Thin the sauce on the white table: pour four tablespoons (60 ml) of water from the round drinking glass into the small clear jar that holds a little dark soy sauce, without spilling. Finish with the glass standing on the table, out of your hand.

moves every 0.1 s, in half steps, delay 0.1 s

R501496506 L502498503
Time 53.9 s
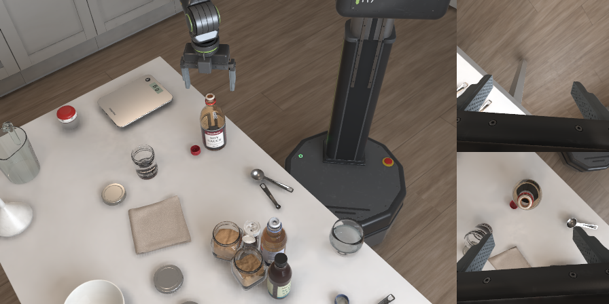C551 R478725493500600500599500488110e457643558 L643747396500600500599500488110e659712465

R505496504
R510496497497498499500
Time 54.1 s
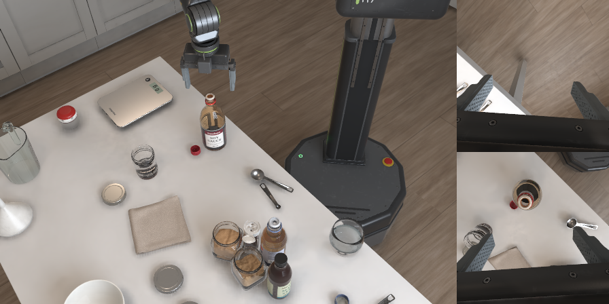C551 R478725493500600500599500488110e456645559 L643747396500600500599500488110e659712465

R521502485492494498500
R537512472485488497500
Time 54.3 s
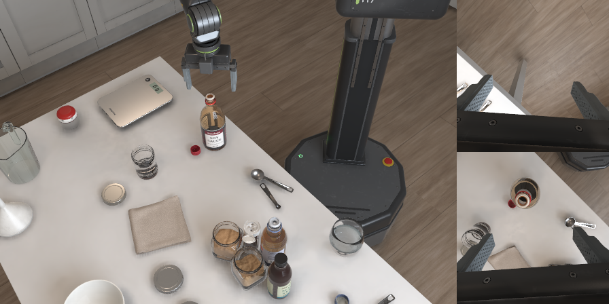C551 R480725491501600498600499490110e456653560 L643747396500600500599500488110e659712465

R552522458480484498500
R564530444479480496500 L503500501
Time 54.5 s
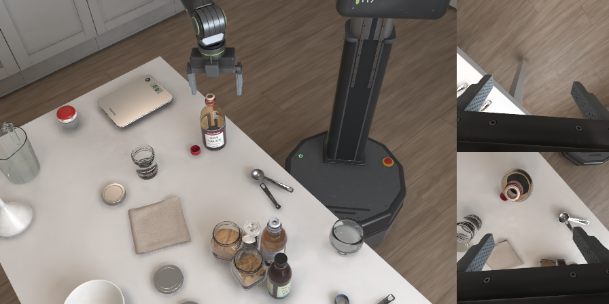C551 R485728487503600490600497497110e457669560 L643747396500600500599500488110e659712465

R573534434476480495500
R577536434476480495500
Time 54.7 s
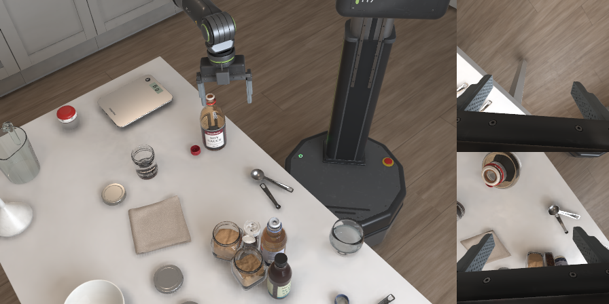C551 R493732479506598482600495505110e462691555 L643748396500600500599500488110e659712465

R575538435478482494500
R574538436478482494500
